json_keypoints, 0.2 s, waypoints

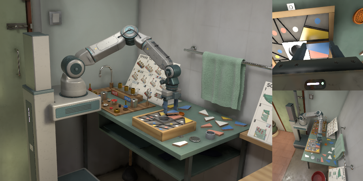R 452 -402 81, 0 -1 -100, 100 0 0, 66. Base. Camera -771 -1617 717, 60 75 -29, 79 -62 3
{"arm": {"points": [452.1, -401.1, 201.0, 408.7, -402.2, 81.2, 494.5, -402.6, 80.8]}, "base": [0.0, 0.0, 0.000]}

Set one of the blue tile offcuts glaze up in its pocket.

{"arm": {"points": [452.6, -401.2, 200.1, 410.8, -402.3, 80.3, 493.3, -402.8, 79.9]}, "base": [-0.2, 0.0, 0.000]}
